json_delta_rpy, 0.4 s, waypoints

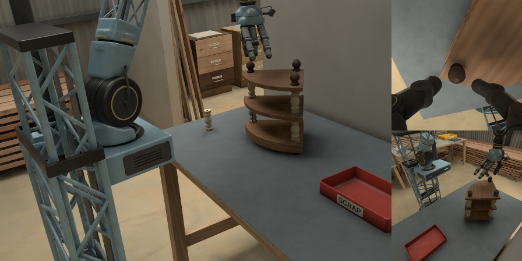R 691 151 332, -1 0 -100, -41 -91 0, 43, tips 0 -34 176, 30 124 157, 0 32 178, -30 124 157. Base. Camera -301 -1013 684, 48 78 -39, 82 -56 -10

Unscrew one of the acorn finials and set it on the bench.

{"arm": {"position": {"x": -2.4, "y": -0.9, "z": -36.1}, "rotation": {"roll": 0.0, "pitch": -0.6, "yaw": 0.4}, "grip": 0.24, "thumb": {"thumb_x": 0.0, "thumb_y": 3.0, "thumb_z": -0.5}, "index": {"index_x": 0.0, "index_y": 0.5, "index_z": 0.6}, "middle": {"middle_x": 0.0, "middle_y": -4.7, "middle_z": -1.0}, "ring": {"ring_x": 0.0, "ring_y": 0.5, "ring_z": 0.6}}}
